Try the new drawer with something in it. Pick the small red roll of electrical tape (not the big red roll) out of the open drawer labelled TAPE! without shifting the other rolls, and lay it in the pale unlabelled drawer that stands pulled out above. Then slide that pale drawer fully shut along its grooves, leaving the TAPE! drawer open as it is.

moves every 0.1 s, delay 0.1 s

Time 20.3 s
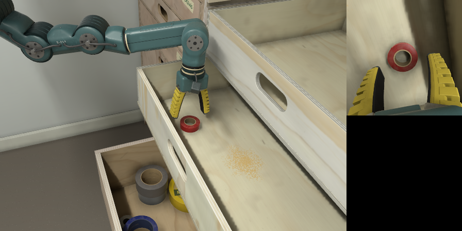C539 R516660447497599490405494470074e446611473

hold
hold
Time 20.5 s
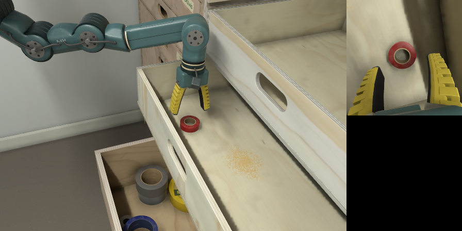C539 R516658447497599490405494470074e447610473

R500493494500500499460
R499484487500500497460
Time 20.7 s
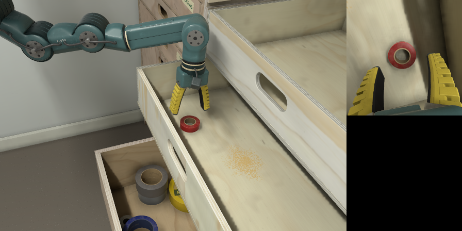C539 R516658447497599490405494469074e447610473

R498474478499500493460
R496467472497499491460
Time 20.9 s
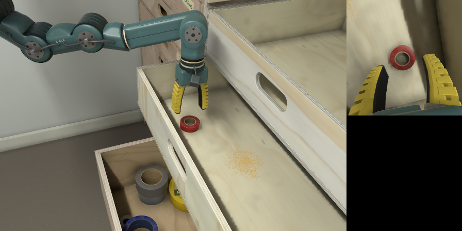C539 R516654444501599490405497469056e446610472

R494462467496499490460
R493462465497500489464
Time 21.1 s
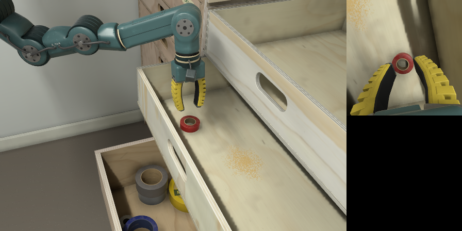C539 R515646437508599487405504469029e444610469

R489465462497502488500
R486469461497503486500
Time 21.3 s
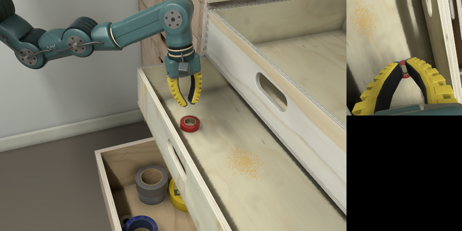C539 R513637429517597485406512469001e441610466

R482477459498504485500
R479485459500506484500
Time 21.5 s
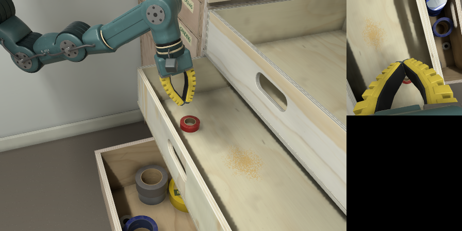C539 R509631420528594482407522471000e437612463

R480494462502506483500
R482501466503505483500
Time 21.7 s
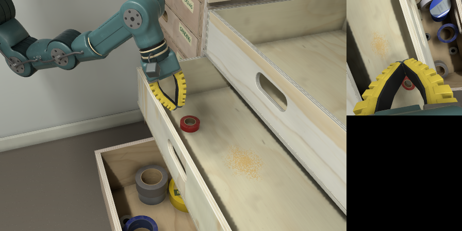C539 R504628411539590481409534475000e432616459

R485507470505504484500
R487511473506503484500
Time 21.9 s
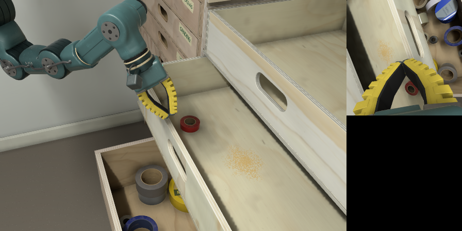C539 R500629404549585482413546480000e426621455

R490513476507503483500
R492514479508502483500
